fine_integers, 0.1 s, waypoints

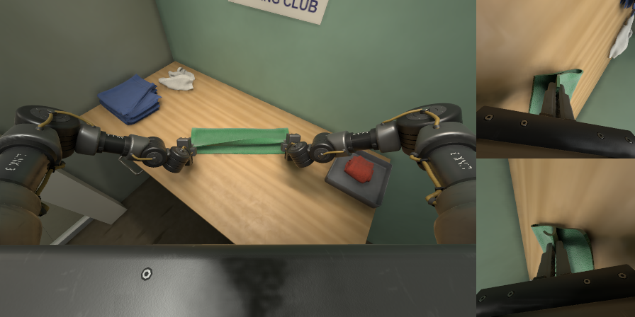R 628 -229 884, 77 0 -64, -64 1 -77, 4. L 606 220 883, 76 0 -65, 65 0 76, 3. Base. Head 0 57. Camera 120 0 1534, 54 0 -84, 0 -100 0
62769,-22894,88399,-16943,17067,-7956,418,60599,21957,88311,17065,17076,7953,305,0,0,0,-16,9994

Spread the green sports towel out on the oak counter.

62842,-22877,88444,-16919,17055,-7969,126,60538,22003,88388,17065,17078,7962,279,-4,0,9,-55,9990
